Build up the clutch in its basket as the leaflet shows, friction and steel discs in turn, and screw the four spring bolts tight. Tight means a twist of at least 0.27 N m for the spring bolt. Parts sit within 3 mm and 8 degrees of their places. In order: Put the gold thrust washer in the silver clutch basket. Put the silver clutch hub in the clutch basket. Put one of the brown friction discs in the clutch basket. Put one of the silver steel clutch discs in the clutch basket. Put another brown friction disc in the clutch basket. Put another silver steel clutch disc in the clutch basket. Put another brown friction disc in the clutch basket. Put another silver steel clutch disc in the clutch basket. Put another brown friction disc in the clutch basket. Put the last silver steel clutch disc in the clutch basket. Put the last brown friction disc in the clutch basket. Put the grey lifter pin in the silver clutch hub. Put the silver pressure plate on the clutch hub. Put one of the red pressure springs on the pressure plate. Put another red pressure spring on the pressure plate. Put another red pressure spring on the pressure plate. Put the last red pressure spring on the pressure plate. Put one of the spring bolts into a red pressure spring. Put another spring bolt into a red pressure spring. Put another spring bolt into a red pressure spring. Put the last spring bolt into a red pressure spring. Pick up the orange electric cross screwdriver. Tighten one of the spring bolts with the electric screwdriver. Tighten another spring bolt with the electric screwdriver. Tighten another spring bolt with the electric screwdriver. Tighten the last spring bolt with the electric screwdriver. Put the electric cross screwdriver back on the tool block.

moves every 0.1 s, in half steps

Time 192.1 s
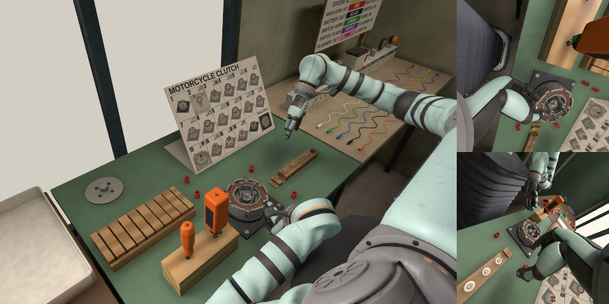C541 R562638435500600500441500419027t513512605i513566606m505536563e637605424 L534653368467523591497403524018t513476604i520446605m506445605e499639289

R579484553500488500500t500507499i500495499m500500499
R579486553500488497500t500499500i500497500m501500500
R578492552500488497500t500503500i500495500
R572514546500488500500i500498500
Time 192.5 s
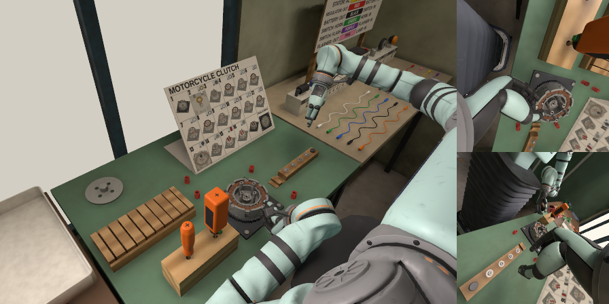C541 R579635447500600500448500414021t513515604i513562605m506536562e646596425 L534653368467523591497403524018t513476604i520446605m506445605e499639289

R564538542502490499500t501510498i501491498m500500499
R543564528502492499500t500501500i500499500m499500500
R521584512502494499500t500504499i500496499
R507592502502496499500t499498501i499503501
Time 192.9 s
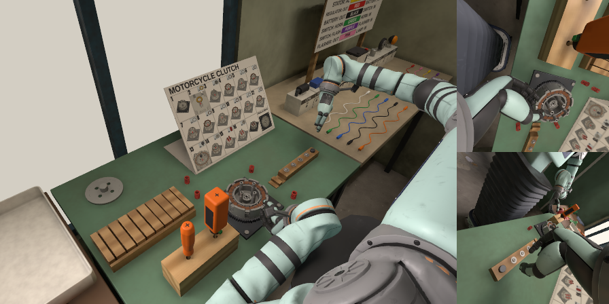C541 R589649454500600500454499411015t513520604i513558605m505536562e647597425 L534653368467524591497403524018t513476604i520446605m506445605e499639289

R502588499502496499500e474546492
R499562496
R499534496502498499500
R500514497i500501500
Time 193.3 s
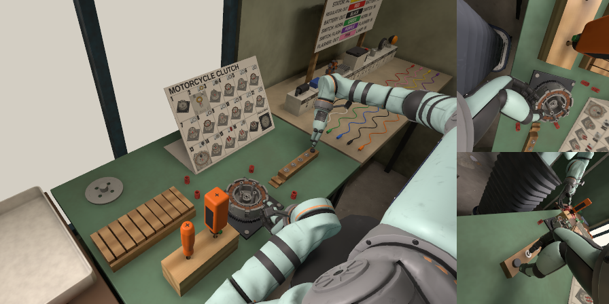C541 R589664454500600499456500410016t513519605i513559605m505536562e642605423 L534653368467524591497403524018t513476604i520446605m506445605e499639289

R500504497
hold
hold
hold
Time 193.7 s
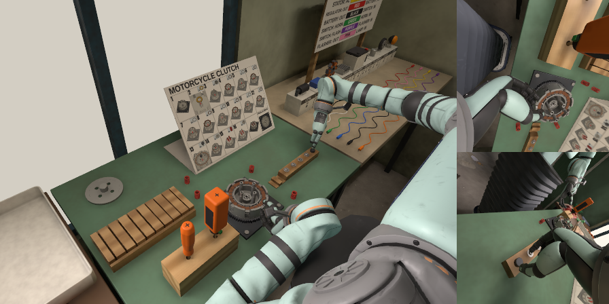C541 R589665454500600500456500410017t513519605i513560605m505536562e642605423 L534653368467524591497403524018t513476604i520446605m506445605e499639289

R502508499
R502520499
R502526499
R502524499
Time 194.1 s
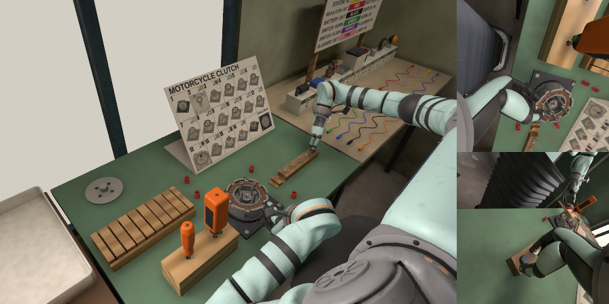C541 R590671455500600500456500410017t513519605i513560605m505536562e640607423 L534653368467524591497403524018t513476604i520446605m506445605e499639289

R500516497
R499510496
hold
hold
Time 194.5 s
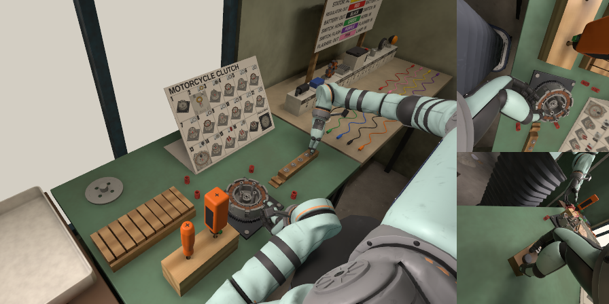C541 R590673454500600500456500410017t513519605i513559605m505536562e639608423 L534653368467523591497403524018t513476604i520446605m506445605e499639289

hold
Rt500504500i500498500
Rt500506500i500496500
hold
Rt500507500i500495500
Rt500507499i500495500
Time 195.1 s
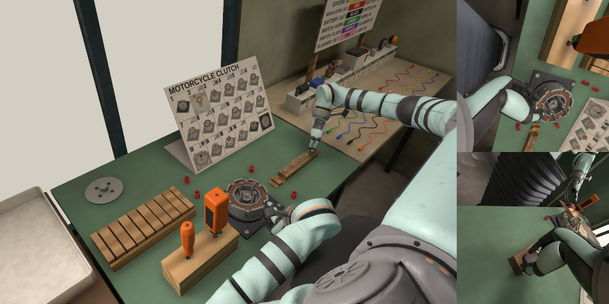C541 R590672455500600500456500410013t513521605i513556605m505536562e639608423 L534653368467523591497403524018t513476604i520446605m506445605e499639289

Rt500508499i500495500
R500502497t500508499i500495500
Ri500494500
Rt500501500i500494500
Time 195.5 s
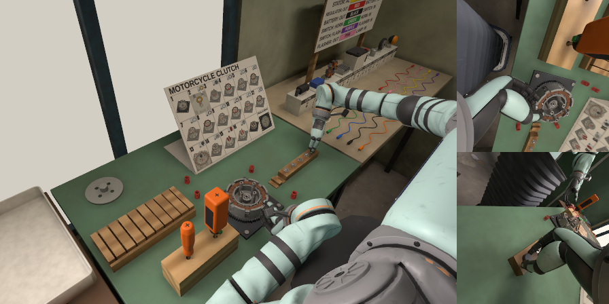C541 R590672454500600500456500410007t513525605i513553606m505536562e639608423 L534653368467523591497403524018t513476604i520446605m506445605e499639289

Rt501505498i501495498
Rt501509497i502492497m500500498
Rt501513496i502489495m500500497
hold
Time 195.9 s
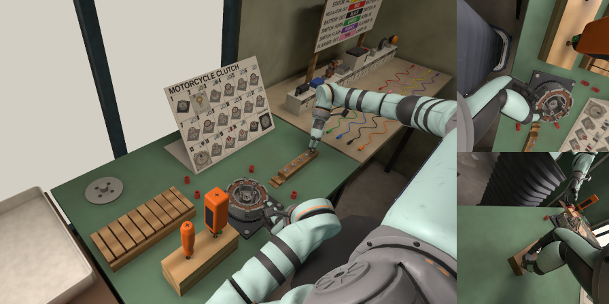C541 R590673455500600499456500410005t513526604i513552605m505536561e639608423 L534653368467523591497403524018t513476604i520446605m506445605e499639289

Rm500500497
hold
Rm500500497
hold
R500500497
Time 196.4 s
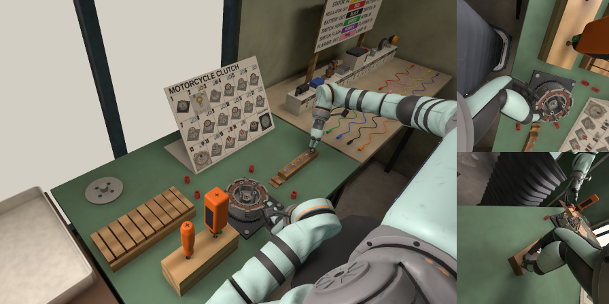C541 R590673455500600500456500410005t513526604i513552605m505537557e639608423 L534653368467523591497403524018t513476604i520446605m506445605e499639289

R500492497m500500497
R500484497
R500472497
R499464496m500501498
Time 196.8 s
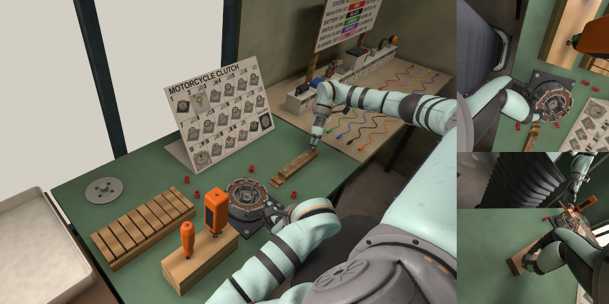C541 R590669455501600500456500410005t512526604i513551605m505537554e641607423 L534653368467524591497403524018t513476604i520446605m506445605e499639289

R486458488
R471452477501496502500
R451452461501492502500
R435452449500492500500
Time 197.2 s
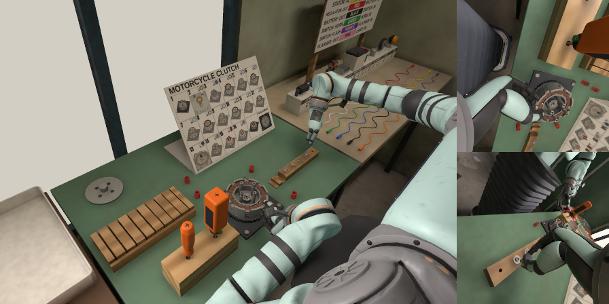C541 R582659449500600501460501409006t512526604i513551605m505538553e642604424 L534653368467524591497403524018t513476604i520446605m506445605e499639289

R428452444500490500500e474508505
R426454440501490502500
R428460436500490503500
R431464434498488501500
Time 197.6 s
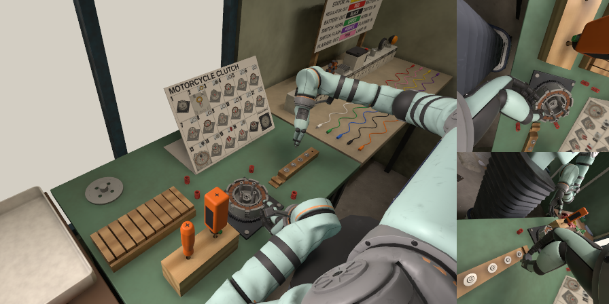C541 R565650435499600502467501406006t512526604i513551605m505538553e636605425 L534653368467523591497403524018t513476604i520446605m506445605e499640289

R433468430500488500500
R435472426500488500500
R436476423498488501500
R435478422498488501500
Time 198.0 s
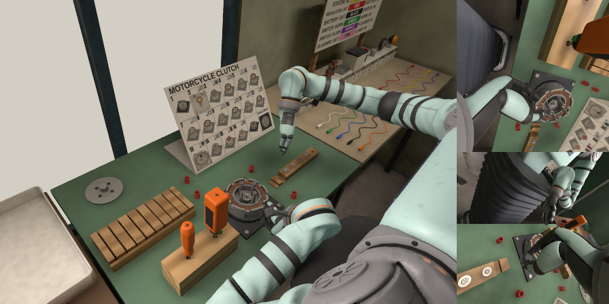C541 R551645419500600502476501403006t512526604i513551605m505538553e625607425 L534653368467524591497403524018t513476604i520446605m506445605e499640289

R435480422500488500500e434516489
R436480423500488500500
R436490423498486501500
R435508429498484501500
